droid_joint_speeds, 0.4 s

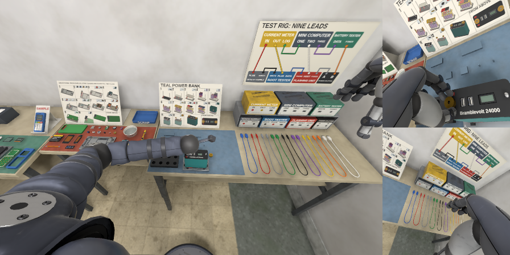R joints 113 53 -69 120 -93 102 -114, 444 -194 559, 0 0 -100, 100 0 0, 96, tips 15 -12 123, 21 106 124, 4 106 125, -13 107 122, -28 104 102. L joints 44 37 -70 104 17 -94 98, 525 198 122, 1 -1 -100, -79 -62 0, 19, tips 14 -29 124, 23 -62 125, 7 -63 125, -10 -40 66, -22 -39 59. Torso joints 880. Base. Camera 126 27 740, 66 24 -71, 34 -94 0

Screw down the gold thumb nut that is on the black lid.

[0.00, 0.00, 0.00, 0.00, 0.00, 0.00, -0.01, 0.00, 0.000, 0.000, 0.000, 0.000, 0.000, 0.000, 0.000, 0.000, 0.000, 0.000, 0.000, 0.000, 0.000, 0.000, 0.000, 0.00, 0.06, -0.02, 0.04, 0.01, 0.14, -0.11, 1.00, 0.002, -0.027, -0.007, 0.000, 0.014, -0.003, 0.000, 0.012, -0.003, 0.000, 0.000, -0.010, 0.000, 0.000, -0.007, 0.000, 0.000, 0.000, 0.000]
